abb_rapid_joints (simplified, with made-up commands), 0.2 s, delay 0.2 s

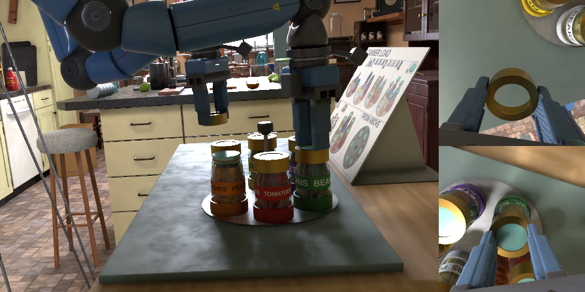R joints -11 35 63 0 -97 164, 626 -113 129, 1 0 -100, 45 -89 0, 38. L joints -17 7 109 0 -113 165, 452 100 149, 5 -1 -100, -53 -85 -2, 55. Torso joints 815. Base. Camera 511 -881 290, -5 98 -20, 100 4 -7
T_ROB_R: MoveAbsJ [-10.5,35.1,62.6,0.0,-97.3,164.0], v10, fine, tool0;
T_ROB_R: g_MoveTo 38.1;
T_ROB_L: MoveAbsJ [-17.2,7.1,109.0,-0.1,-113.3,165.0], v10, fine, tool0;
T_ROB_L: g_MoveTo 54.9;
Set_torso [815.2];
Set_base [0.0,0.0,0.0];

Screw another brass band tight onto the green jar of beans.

T_ROB_R: MoveAbsJ [-10.5,35.2,58.7,0.1,-94.1,164.6], v80, fine, tool0;
T_ROB_R: g_MoveTo 37.9;
T_ROB_L: MoveAbsJ [-16.9,8.3,107.1,0.0,-112.8,164.7], v40, fine, tool0;
T_ROB_L: g_MoveTo 44.7;
Set_torso [813.9];
Set_base [0.1,0.0,0.0];
